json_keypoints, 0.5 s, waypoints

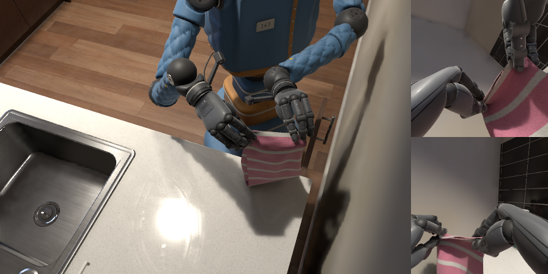R 599 -342 1166, 55 53 -64, 83 -31 46, 0, tips 16 35 124, 24 48 124, 6 49 125, -13 48 120. L 638 -241 1160, 94 -18 -28, -26 13 -96, 0, tips 16 -36 125, 24 -50 125, 6 -51 125, -13 -48 121. Camera 990 -549 1817, -55 15 -82, 38 92 -8
{"right": {"points": [532.5, -405.4, 1243.3, 590.7, -338.5, 1161.8, 607.4, -344.8, 1171.0], "thumb": [15.6, 34.6, 124.5], "index": [23.6, 48.3, 124.2], "middle": [5.6, 48.5, 125.1], "ring": [-12.6, 47.5, 120.4]}, "left": {"points": [525.4, -218.7, 1193.4, 635.8, -239.4, 1150.1, 641.0, -242.1, 1169.2], "thumb": [15.6, -36.0, 124.7], "index": [23.7, -50.1, 124.8], "middle": [5.6, -51.1, 124.6], "ring": [-12.6, -47.5, 120.5]}}

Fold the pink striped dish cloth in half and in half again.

{"right": {"points": [569.9, -418.5, 1197.1, 626.3, -353.2, 1113.1, 643.1, -360.4, 1121.1], "thumb": [17.9, 50.7, 119.6], "index": [22.7, 42.2, 121.5], "middle": [5.6, 44.1, 122.6], "ring": [-12.8, 46.5, 119.9]}, "left": {"points": [578.0, -211.0, 1165.0, 673.1, -252.4, 1103.8, 679.9, -258.4, 1121.7], "thumb": [17.8, -51.5, 120.1], "index": [22.6, -40.9, 121.4], "middle": [5.6, -47.9, 123.0], "ring": [-13.0, -47.3, 120.4]}}
